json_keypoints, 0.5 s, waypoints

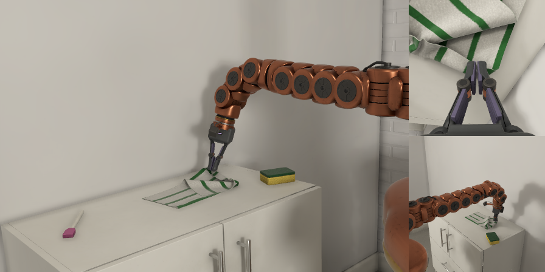R 517 631 51, -7 29 -96, 23 94 26, 2. Camera -959 518 449, 98 9 -20, 8 -100 -5
{"arm": {"points": [525.2, 596.6, 166.0, 514.2, 620.7, 48.4, 519.2, 641.2, 54.2]}}

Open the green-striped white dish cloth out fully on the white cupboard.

{"arm": {"points": [528.2, 593.3, 149.5, 519.8, 621.9, 32.8, 525.7, 640.1, 38.6]}}
